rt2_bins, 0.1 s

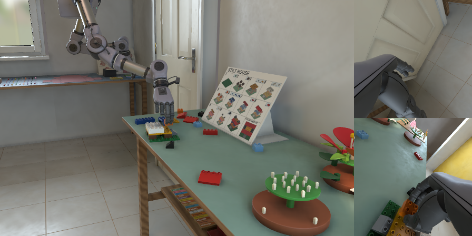R 421 -637 82, 2 0 -100, 10 -100 0, 25, tips 15 26 124, 22 66 125, 5 66 125, -12 42 56, -28 39 51. L 218 358 152, -47 26 -85, -88 -3 48, 96, tips 15 12 123, 26 -105 124, 5 -106 125, -16 -106 122, -39 -101 104. Base. Camera 297 -1880 428, 12 96 -26, 99 -13 0

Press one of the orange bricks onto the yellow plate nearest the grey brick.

0 128 128 128 128 128 128 227 128 128 128 128 128 128 128 128 128 128 128 128 128 128 128 128 128 128 128 128 128 0 128 128 128 128 128 128 128 128 128 128 128 128 128 128 128 128 128 128
